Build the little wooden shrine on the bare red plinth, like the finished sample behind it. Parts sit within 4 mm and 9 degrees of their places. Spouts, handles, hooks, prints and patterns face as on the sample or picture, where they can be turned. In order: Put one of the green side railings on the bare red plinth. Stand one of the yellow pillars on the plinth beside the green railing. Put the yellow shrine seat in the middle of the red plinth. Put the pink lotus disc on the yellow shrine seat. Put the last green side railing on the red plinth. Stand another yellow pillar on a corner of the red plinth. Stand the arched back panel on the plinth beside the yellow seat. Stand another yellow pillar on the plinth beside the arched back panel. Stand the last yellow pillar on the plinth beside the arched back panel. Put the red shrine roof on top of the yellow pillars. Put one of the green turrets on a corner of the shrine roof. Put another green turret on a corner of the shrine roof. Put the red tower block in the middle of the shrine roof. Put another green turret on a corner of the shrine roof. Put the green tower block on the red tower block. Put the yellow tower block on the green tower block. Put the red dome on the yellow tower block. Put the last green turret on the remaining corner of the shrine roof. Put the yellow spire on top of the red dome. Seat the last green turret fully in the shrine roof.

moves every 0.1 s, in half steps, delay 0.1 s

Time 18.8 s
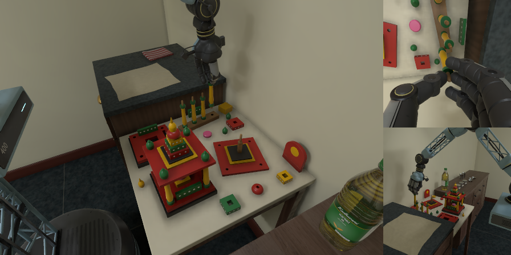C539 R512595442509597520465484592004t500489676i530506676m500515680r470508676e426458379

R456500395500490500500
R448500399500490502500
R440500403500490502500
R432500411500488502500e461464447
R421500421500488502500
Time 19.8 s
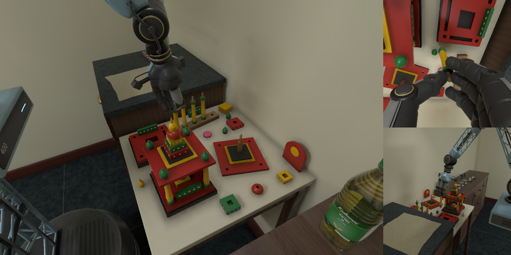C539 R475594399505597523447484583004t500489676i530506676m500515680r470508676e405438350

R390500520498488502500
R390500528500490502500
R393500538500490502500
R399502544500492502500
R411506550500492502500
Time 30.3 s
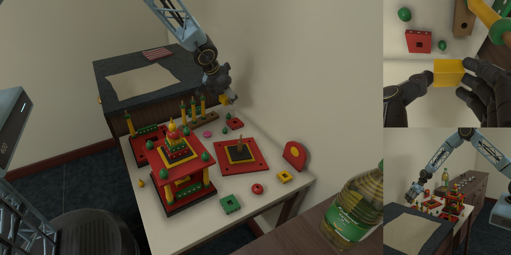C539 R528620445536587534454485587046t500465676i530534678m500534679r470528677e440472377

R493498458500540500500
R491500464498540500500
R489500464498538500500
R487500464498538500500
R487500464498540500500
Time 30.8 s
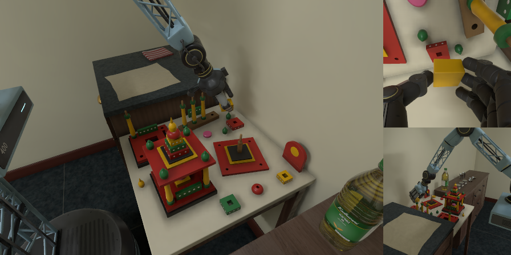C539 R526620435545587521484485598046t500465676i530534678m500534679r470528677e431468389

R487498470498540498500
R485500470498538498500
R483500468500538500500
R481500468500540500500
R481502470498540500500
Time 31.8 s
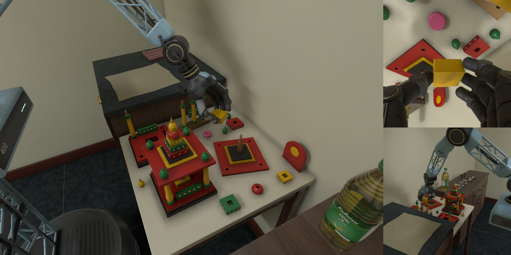C539 R515619415547587485555484582046t500465676i530534678m500534679r470528677e399479435

R467502465498538498500
R463506461498538498500
R457516455498532500500
R455526449498524500500
R461548455498514500500
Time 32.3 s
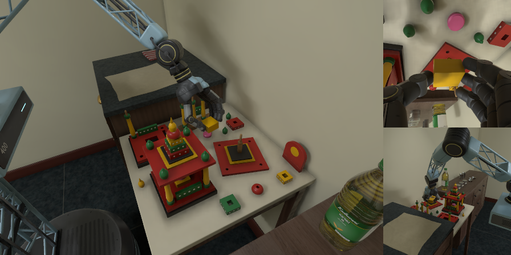C539 R504622404542586471577484562046t500465676i530534678m500534679r470528677e389488447

R472566472
R488572488e532532503
R496564496e530534505
R498546500e522526502
R500526500e514514500
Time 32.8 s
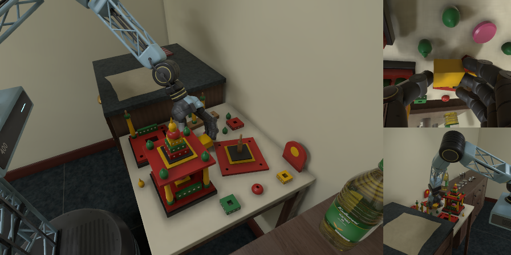C539 R501638400541586469578485560046t500465676i530534678m500534679r470528677e396496448

R500510500
R500502500
hold
hold
R500510500502500502500
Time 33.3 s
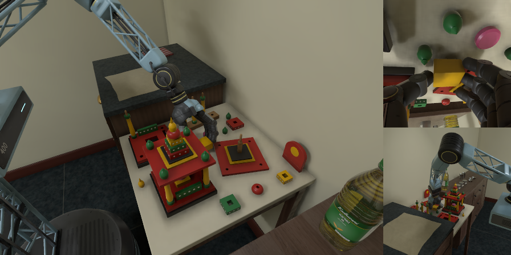C539 R501640400541586469578484560046t500465676i530534678m500534679r470528677e396497448

R500520500504500504500
R502518498
R500510498
R498504500
R500502500
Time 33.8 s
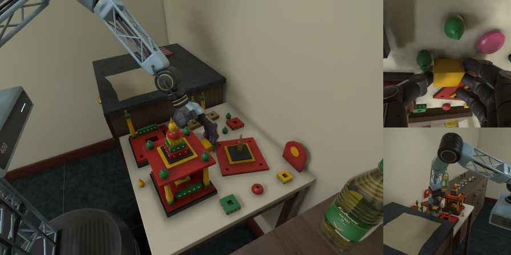C539 R501643400539587471578485560046t500465676i530534678m500534679r470528677e400497446

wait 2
Rt500507499i500495500m500493499
R500498500t500502500i500498500m500498500
Rt500499500i500501500m500501500
Rr500501500
Rt500499500m500501500r500502500
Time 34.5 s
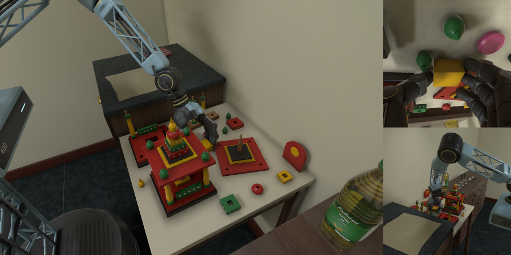C539 R501643400539587471578485560049t500463676i530536678m500536679r470528677e400497446

Ri500501500m500501500
Rt500497500i500503500m500503500r500504500
R500496500t500493499i500506499m500506499r500509500
R500480500t500494500i500505500m500504500r500510501
R500462500500500502500t500499500i500499500m500499500r500504501
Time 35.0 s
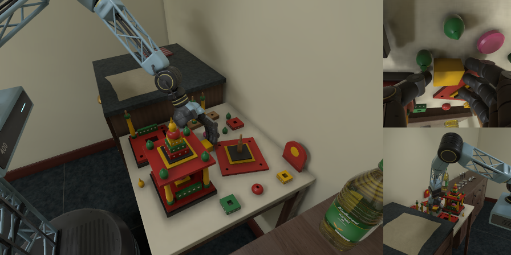C539 R501642400539587471578485560059t500458676i530541678m500540678r470537677e399496446

R500460498506502508500t500499500i500501500m500501500r500504501
R502468496514504516500t500496500i500504500m500503500r500505500
R504480494520506522500i500504500
R504486496522506526500e555460437
R504488498522506526500
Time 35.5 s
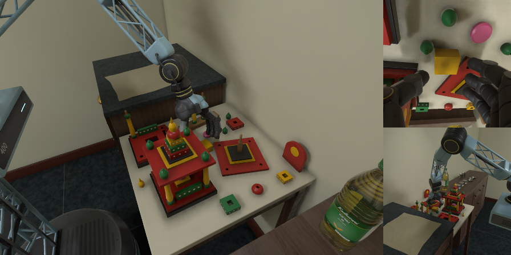C539 R501635400527594479582489556064t500455676i530543678m500542679r470542678e404486438

R504490498522504526500r500501500
R506490496520504522500
R506492496516504516500
R504494500512502510500
R502496498508502508500
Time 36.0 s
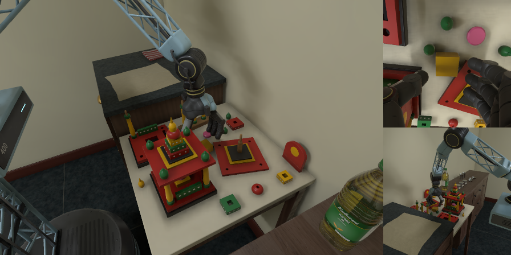C539 R501632400508600495585496552066t500454676i530543678m500543679r470543678e417480422

hold
hold
hold
R500500500
R500502500
R500516502500498500500
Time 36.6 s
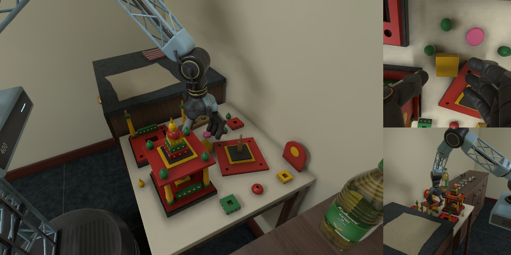C539 R502632400506600496586497551066t500454676i530543678m500543679r470543678e419480421

R502530502t500502500i500498500m500498500r500498500
R502540500t500505500i500495500m500494500r500495500
R500540500t500509500i500491500m500491500r500491500
R498530500t500511500i500489500m500489500r500489500
R502518500t500512500i500489500m500488500r500489500
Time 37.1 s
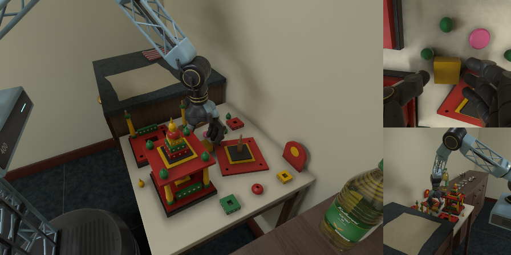C539 R502641400505600496586498552054t500460676i530537678m500536679r470537678e423485421

R502508500t500512500i500489500m500494500r500489500
Rt500502499i500501500m500498499r500501500e498506508
Rt500506498i500500499m500496498r500501499
Rt500510496i500498498m500494497r500499498
Rt500510497m500494498r500497499
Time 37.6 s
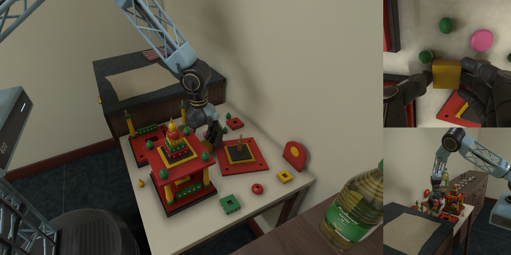C539 R502642400506600496585497552046t500464676i530532678m500533678r470532678e423486422

Rt500510497i500495499m500492498r500495499
Rt500510498m500492499
R500496498
R500482498
R498462500
R494446502
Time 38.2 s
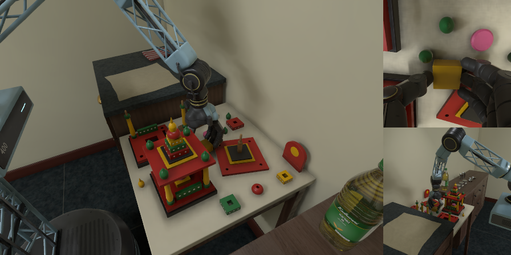C539 R502640400506600496586497552046t500465676i530532678m500533678r470532678e422484421

R486442502498502500500
R462452505
R438464509500504500500e446456507
R416476513500506500500e440456509
R404486514500506502500e438458511
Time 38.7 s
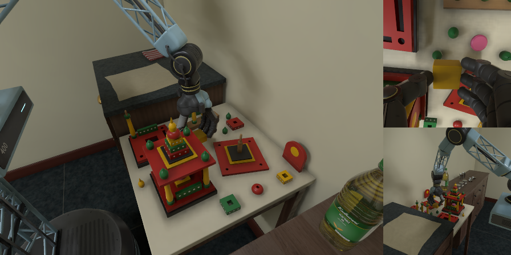C539 R492628401506600496587497550046t500465676i530532678m500533678r470532678e409472422

R398494516500506502500e440462509
R398498516500506502500e440464507
R398500516500506500500e442468505
R400502514498506500500
R410504512498504502500
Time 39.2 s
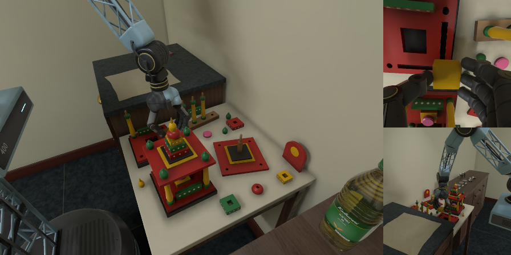C539 R468626405506600496589496545046t500464676i530532678m500533678r470532678e396464423

R424508513500504502500
R444514509
R464520505
R484520502
R496518500
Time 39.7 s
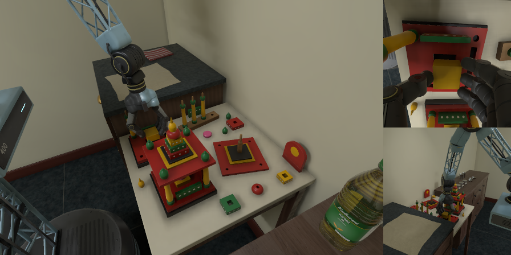C539 R449630408506600495590497543046t500464676i530532678m500533678r470532678e390460423

hold
R500502500
hold
hold
R502508498
R502516498500502500500
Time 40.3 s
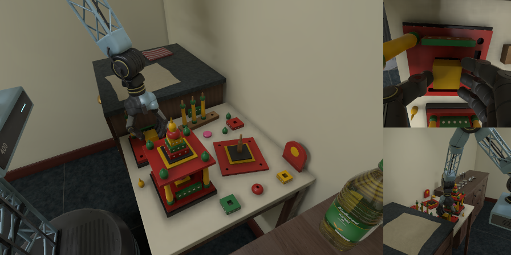C539 R449632408506600495590497543046t500464676i530532678m500533678r470532678e391461423

R502520498e514512506
R500518500e512510504
R498516500e514508500
R500518498e516508498
Re512504498
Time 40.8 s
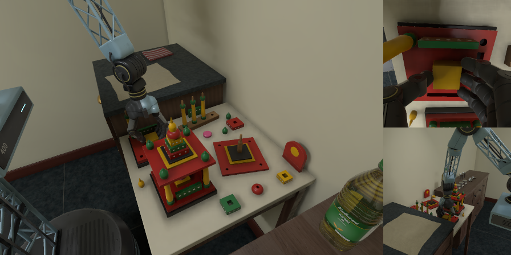C539 R449636408505600495591497542046t500465676i530532678m500533678r470531678e394464424

R500504500
hold
hold
hold
R500500500500500498500t500508499i500497500m500494499r500497500
Rt500503500i500499500m500498500r500499500
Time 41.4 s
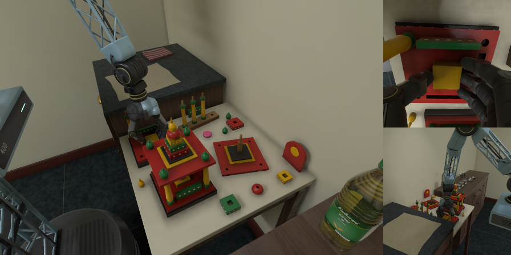C539 R449637407505600495591497542046t500465676i530532678m500533678r470531678e396464424

Rt500499500i500501500m500501500r500501500
R500500500
Rt500499500i500501500m500501500r500501500
R498496500t500499500r500501500
R498482500t500497500i500503500m500503500r500503500
R502466500t500492500i500507500m500507500r500508500
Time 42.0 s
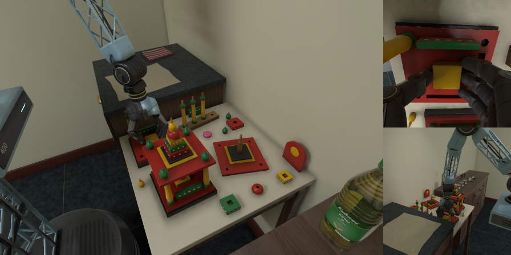C539 R449636407506600495591497542050t500462676i530534678m500535679r470534678e394463423

R516464496502504500500t500491500i500509500m500508500r500510500e474488502
R536472493502508500500t500502500i500498500m500497499r500499500e490502506
R564486489500514502500i500496500m500495499e516518510
R586494485500520502500t500501500i500499500m500498500r500499500e536532513
R600498486502526502500t500502500i500498500m500498500r500498500e546542515
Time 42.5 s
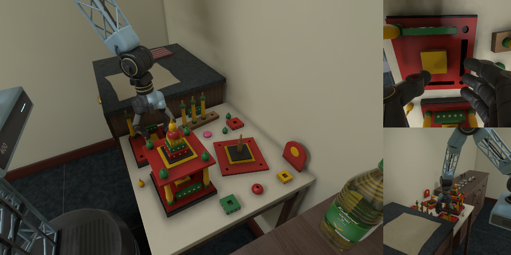C539 R459630406505600495594497535054t500460676i530536678m500537678r470537678e393463424

R602498492504528502500t500502500m500499500e550548515
R602498504504530500500t500506499i500496499m500497499r500496499e546552519
R602500518504530500500t500503500i500499500m500498500r500498500e542554521
R595500536504530500500t500503500i500498500m500498500r500498500e536556523
R591500548504530500500t500500501i500500501m500500501r500500501e532556523
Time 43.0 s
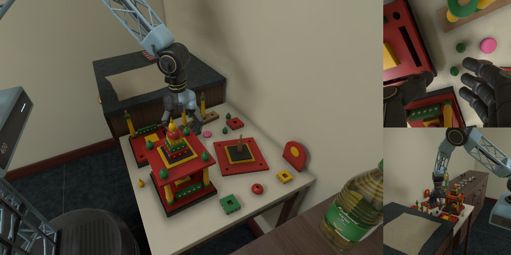C539 R488630409502600497600499506048t500464676i530534678m500535678r470534678e407479431

R583502553504526498500e528556520
R573508551504522498500t500499500i500501500
R555518541502516498500
R538524529502512498500
R518524514
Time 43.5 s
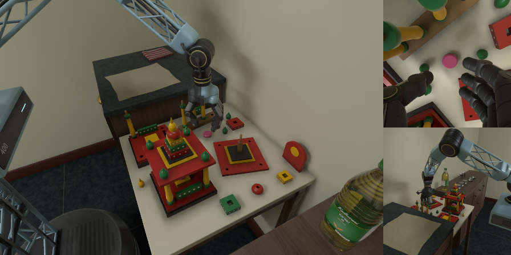C539 R505632420501600499599499488049t500463676i530535678m500535679r470535679e412491435

R506520502502504498500
R500510500
R498504500
hold
hold
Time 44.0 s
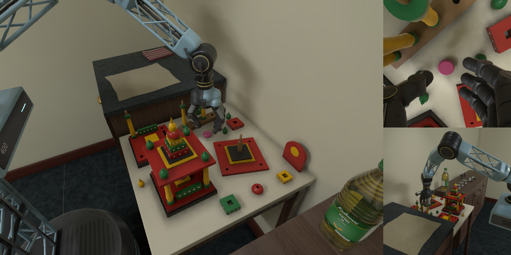C539 R506636421502600500599498485049t500463676i530535678m500535679r470535679e415495435

R500518500
R500536500
R500546500e514532508
R498540500
R498530502
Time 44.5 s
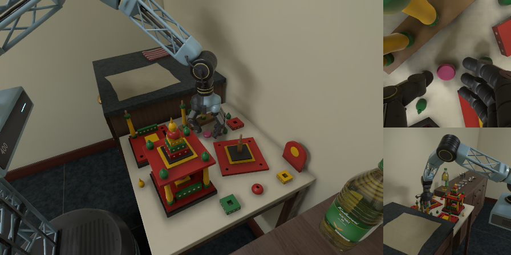C539 R506644421502600499599498485049t500463676i530535678m500535679r470535679e417500436

R500520500
hold
R500506498500500500500
hold
hold
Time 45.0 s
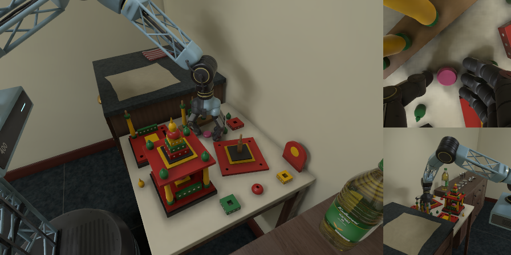C539 R506646421501600500599499485049t500463676i530535678m500535679r470535679e418501436

Rt500503501i500496500m500495500r500495500
R500504498t500507501i500493500m500492500r500492500
Rt500510500i500490499m500489499r500489499
Rt500512500i500494500m500494500r500494500
Rt500506500i500495500m500494500r500494500
Rt500501499i500496500m500499500
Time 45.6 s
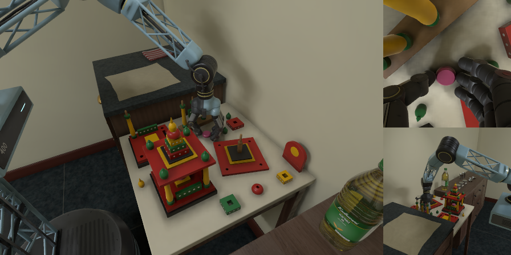C539 R506646421501600500599499485035t500468676i530526678m500526678r470525678e418501436

Rt500503499i500499500m500497499r500499500
Rt500507498i500500499m500497498r500499499
Rt500508498i500500499m500496499r500499499
Rt500508498
Rm500496499
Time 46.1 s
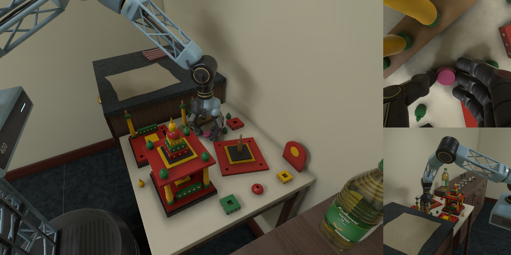C539 R506646421501600500599499485034t500470676i530524677m500526678r470522678e418501436

R502502498
R502492498m500495499
R502482498
R500478500
R500484500
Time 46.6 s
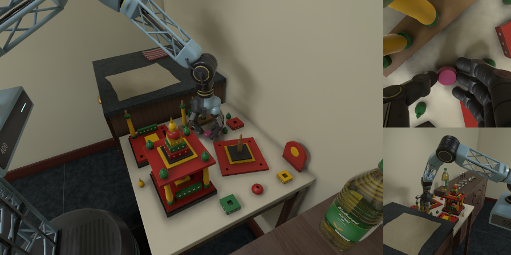C539 R506643421502600500599498485033t500471675i530523677m500528679r470521677e417499436

R500492500i500499500m500493498
hold
hold
hold
R494482498500498500500
R484466496500496500500e480474500
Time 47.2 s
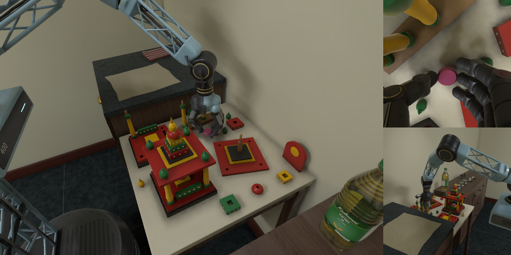C539 R506642421502600500599498485033t500472675i530523677m500528679r470521677e417498435

R456460491500494500500e466456499
R426468483500490502500e456442497
R408470476500486500500e448430493
R398474476500484500500e444430489
R394478476498482502500
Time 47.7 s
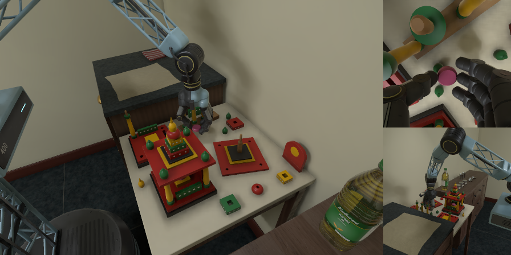C539 R489633417502600500600498494033t500472675i530523677m500528679r470521677e404481433

R392478474498480502500
R392480474498480502500e448432475
R392480474500482502500e450438473
R400486478500484502500e454448475
R414492481498488502500
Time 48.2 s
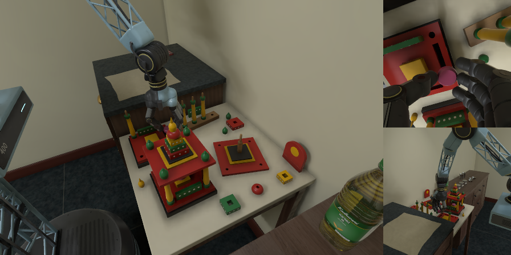C539 R461627410502600501599498511033t500472675i530523677m500528679r470521677e391463426

R438506485498492502500
R462518491500494502500t500504499m500492497
R484522494
R494518498
R500512500
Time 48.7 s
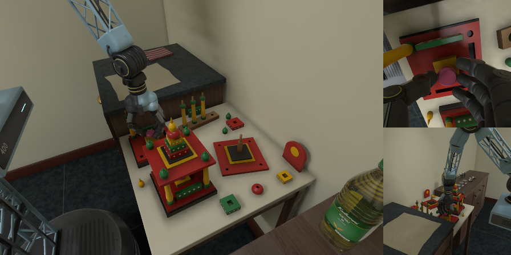C539 R449629407502600500598498517033t500471676i530523677m500527678r470521677e391461423

hold
hold
hold
R500508500
R500514500
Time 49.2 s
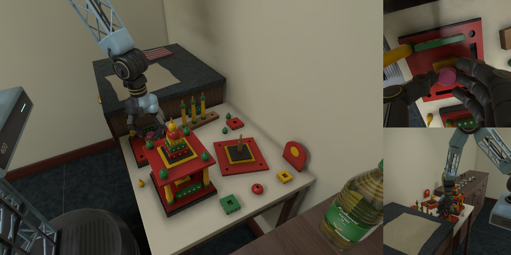C539 R449631407501600500598499517033t500471676i530523677m500527678r470521677e392462423

R500514500
R500510500
R502504500500500498500
R502502500
hold
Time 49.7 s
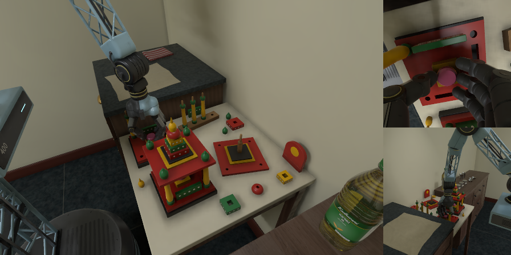C539 R449634407502600500598498517033t500471676i530523677m500527678r470521677e394463424

hold
R500500498t500504499m500495499
R500498500t500501500m500498500
Rt500499500m500501500
Ri500501500r500501500
Rt500499500i500502500r500502500
Rt500499500m500501500
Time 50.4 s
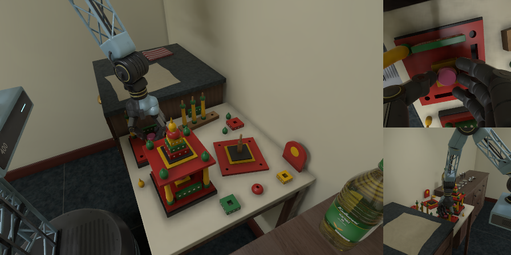C539 R449634407502600500598498517036t500470676i530523677m500528678r470522677e394463424

Rt500497500i500504500m500503500r500504500
R500496498t500493500i500509500m500507500r500509500
R500482498i500509501m500506500r500510501
R498466500t500496500m500503500
R498464500t500499500r500504500e468484501
